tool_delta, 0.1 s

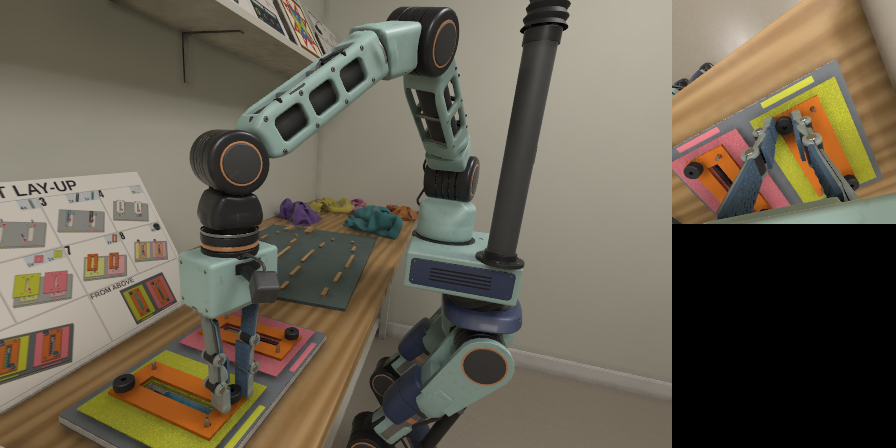R -111 309 362, 0 100 -1, -57 0 -82, 23. Base. Camera 359, 2 24 97, 100 -6 0

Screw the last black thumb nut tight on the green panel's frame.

R499499501501499555494 B500500500
